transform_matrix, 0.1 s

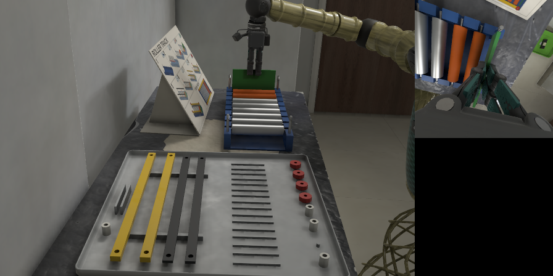R 528 -619 884, 0 -1 -100, -7 -100 1, 6. Base. Camera 719 990 1335, -1 -91 -41, -100 1 1
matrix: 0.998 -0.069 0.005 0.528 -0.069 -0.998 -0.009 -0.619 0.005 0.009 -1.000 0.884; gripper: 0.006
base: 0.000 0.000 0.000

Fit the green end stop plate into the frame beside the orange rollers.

matrix: 0.998 -0.069 0.007 0.529 -0.069 -0.998 0.001 -0.619 0.007 -0.001 -1.000 0.883; gripper: 0.000
